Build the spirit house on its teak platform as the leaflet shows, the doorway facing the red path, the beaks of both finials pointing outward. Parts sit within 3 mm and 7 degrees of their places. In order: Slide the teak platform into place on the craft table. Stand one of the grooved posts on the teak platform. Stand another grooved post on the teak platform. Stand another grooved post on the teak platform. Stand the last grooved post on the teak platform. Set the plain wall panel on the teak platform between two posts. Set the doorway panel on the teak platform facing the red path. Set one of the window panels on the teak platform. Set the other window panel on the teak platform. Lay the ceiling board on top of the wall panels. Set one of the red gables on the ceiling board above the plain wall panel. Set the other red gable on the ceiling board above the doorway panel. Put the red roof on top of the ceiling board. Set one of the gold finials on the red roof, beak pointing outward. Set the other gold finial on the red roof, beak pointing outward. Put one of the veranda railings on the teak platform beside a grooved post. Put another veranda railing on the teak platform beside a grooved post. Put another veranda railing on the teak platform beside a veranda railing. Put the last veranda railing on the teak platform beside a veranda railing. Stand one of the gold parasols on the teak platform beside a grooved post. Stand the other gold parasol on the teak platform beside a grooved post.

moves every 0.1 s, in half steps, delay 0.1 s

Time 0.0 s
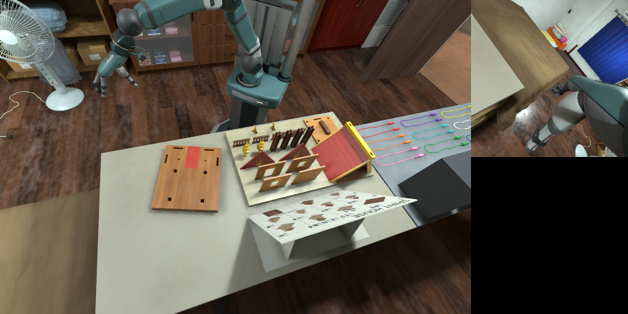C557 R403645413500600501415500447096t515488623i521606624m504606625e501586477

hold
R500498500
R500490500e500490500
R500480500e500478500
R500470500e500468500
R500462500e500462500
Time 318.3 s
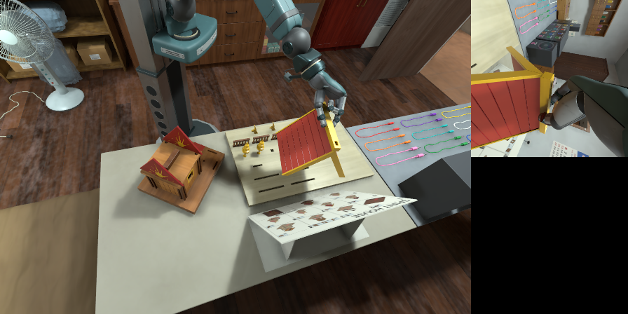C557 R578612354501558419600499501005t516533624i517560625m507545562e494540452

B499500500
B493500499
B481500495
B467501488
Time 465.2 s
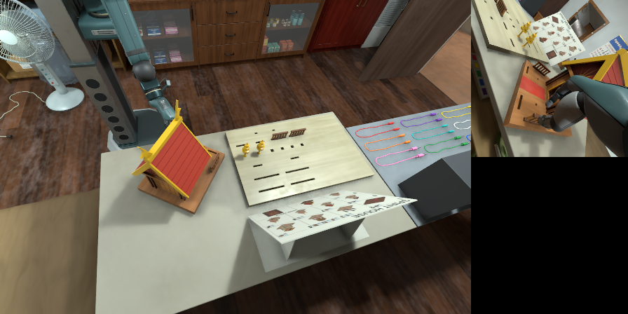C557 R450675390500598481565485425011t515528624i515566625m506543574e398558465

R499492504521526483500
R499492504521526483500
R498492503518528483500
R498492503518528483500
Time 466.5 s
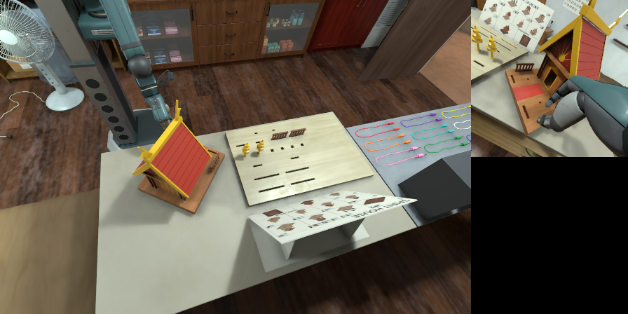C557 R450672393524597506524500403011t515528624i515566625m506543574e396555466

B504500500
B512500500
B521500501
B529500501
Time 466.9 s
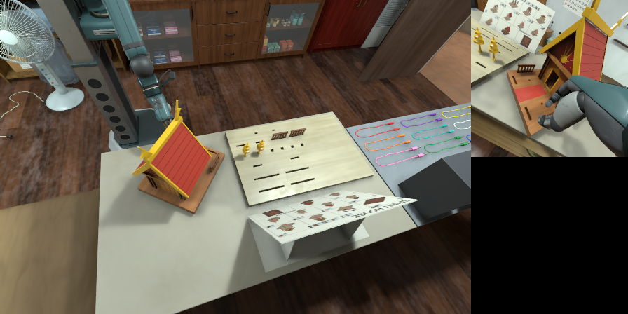C557 R457672395525597506524500403011t515528624i515566625m506543574e401555467

B537500502
B544500503
B550500503
B555500503
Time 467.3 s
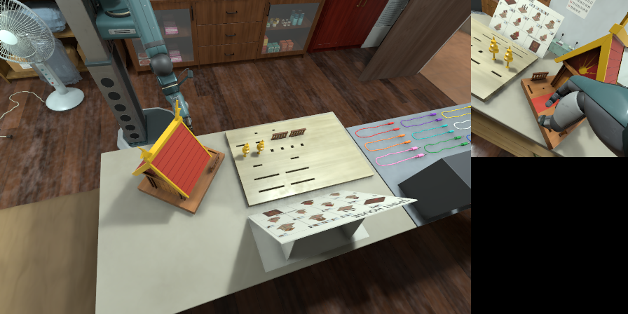C557 R477672400524597506524500403011t515528624i515566625m506543574e420555472

R500500500 B560500503
B565500504
B567500504
B569501504
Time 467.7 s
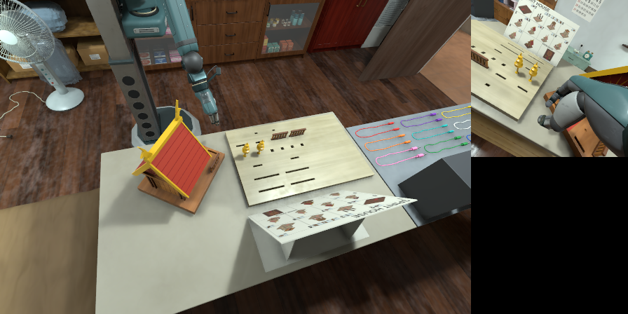C557 R506672409524597506525500403011t515528624i515566625m506543574e447555480

B570501504
B569500502
B568500501
B565500503
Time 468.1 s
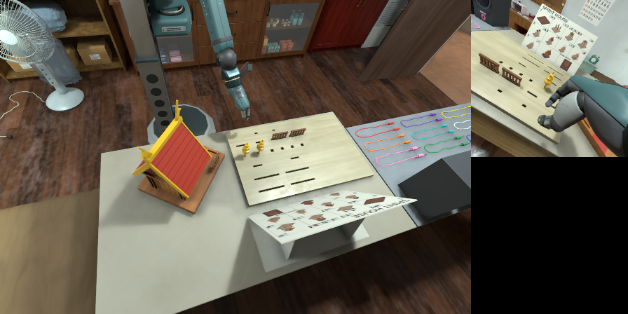C557 R533672416524597507526500403011t515528624i515566625m506543574e477555488

B561500503
B557500503
B552500503
B546500502
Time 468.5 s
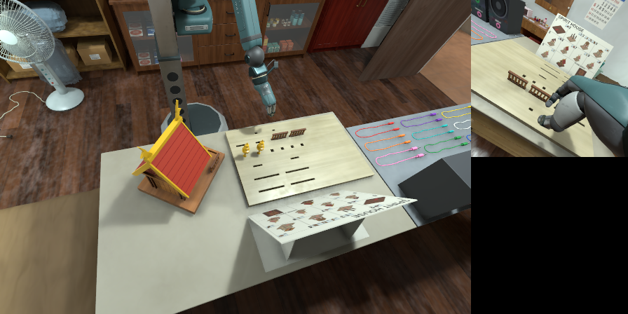C557 R559672424524597507527500404011t515528624i515566625m506543574e502555495

B539500502
B532500502
B524500501
B515500500
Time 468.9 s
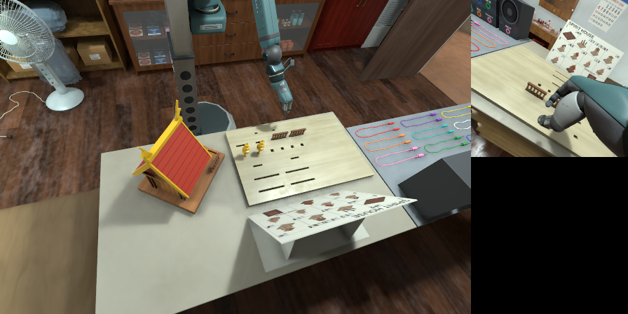C557 R574672429524597507528500404011t515528624i515566625m506543574e517555500

B507500500
hold
hold
hold
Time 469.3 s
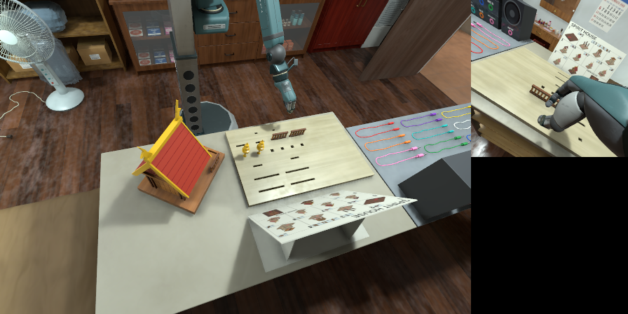C557 R575672429524597507528500404011t515528624i515566625m506543574e518555500

hold
R512508482
R527516460
R540526440
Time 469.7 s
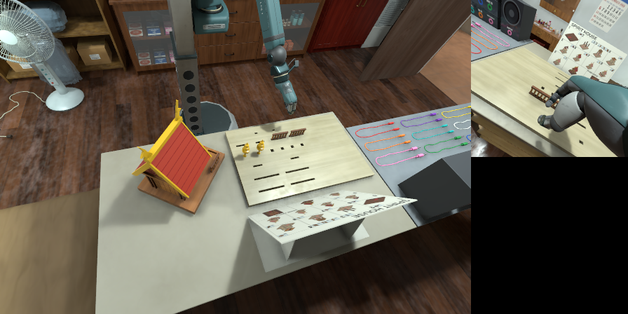C557 R578673425524597507528500404011t515528624i515566625m506543574e520559498

R545530429
R543532432
R536530442
R520530466
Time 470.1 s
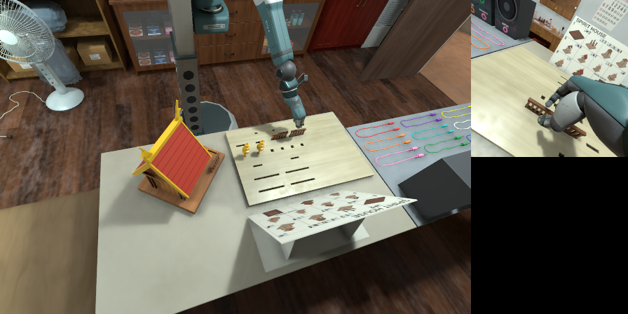C557 R587680411524597507527501404011t515528624i515566625m506543574e524576491

R506530487
R501520498
hold
hold
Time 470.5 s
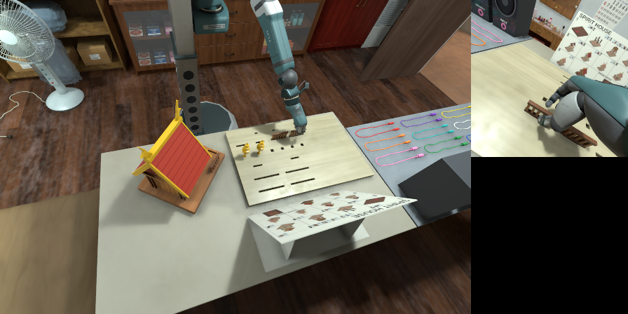C557 R588685409524597507527500404011t515528624i515566625m506543574e525581490

R500500500
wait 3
R502498501t500504500i500496500
hold
Rt500504500i500495500
Rt500503500i500495500
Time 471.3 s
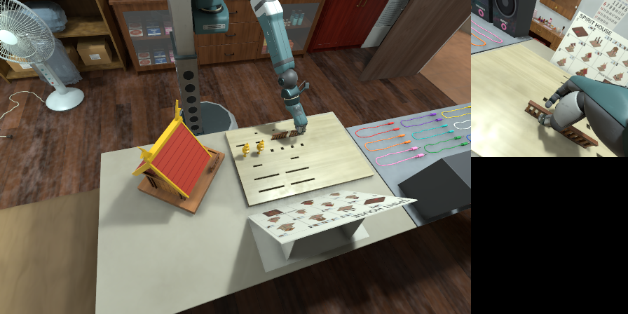C557 R588685410524597507527500404006t515532624i515562625m506543574e525581490

Rt500503500i500495500
Rt500503500i500495500
Rt500503500i501495500
R500496500t500504500i501495500
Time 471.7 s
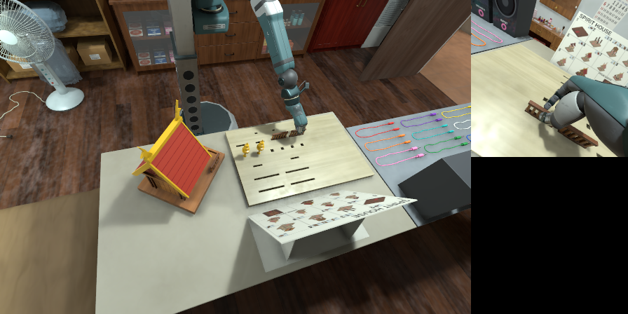C557 R588685409524597507527500404000t515535624i516557626m506543574e525581490

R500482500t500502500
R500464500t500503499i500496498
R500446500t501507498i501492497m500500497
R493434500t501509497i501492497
